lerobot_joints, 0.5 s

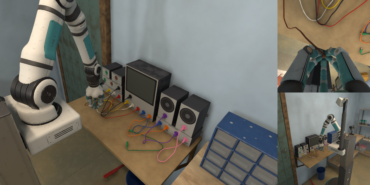R joints -22 26 135 -2 19 145, 391 136 161, 0 -1 -100, -52 -86 1, 11, tips 0 -15 144, 14 -3 144, 8 8 146, -8 11 143, -10 -5 145. Torso joints 894. Base. Camera -96 -623 853, 63 55 -55, 69 -72 7
{"j1.pos": -22.4, "j2.pos": 25.6, "j3.pos": 135.4, "j4.pos": -1.5, "j5.pos": 19.0, "j6.pos": 145.1, "grip.pos": 7, "thumb_x.pos": 0.0, "thumb_y.pos": -15.4, "thumb_z.pos": 143.7, "index_x.pos": 14.5, "index_y.pos": -3.2, "index_z.pos": 143.9, "middle_x.pos": 8.0, "middle_y.pos": 8.4, "middle_z.pos": 145.7, "ring_x.pos": -8.0, "ring_y.pos": 10.5, "ring_z.pos": 142.6, "little_x.pos": -9.8, "little_y.pos": -4.6, "little_z.pos": 145.0, "t1.pos": 893.5, "forward.pos": 0.0, "left.pos": 0.0, "turn_left.pos": 0.0}

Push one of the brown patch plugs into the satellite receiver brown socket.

{"j1.pos": -30.4, "j2.pos": 15.5, "j3.pos": 128.0, "j4.pos": -0.3, "j5.pos": 36.8, "j6.pos": 168.0, "grip.pos": 0, "thumb_x.pos": 0.0, "thumb_y.pos": -1.5, "thumb_z.pos": 134.6, "index_x.pos": -9.5, "index_y.pos": -2.2, "index_z.pos": 128.9, "middle_x.pos": -13.0, "middle_y.pos": -12.6, "middle_z.pos": 123.7, "ring_x.pos": 3.0, "ring_y.pos": -1.5, "ring_z.pos": 133.6, "little_x.pos": 14.3, "little_y.pos": 9.8, "little_z.pos": 124.4, "t1.pos": 893.5, "forward.pos": 0.1, "left.pos": 0.0, "turn_left.pos": 0.0}
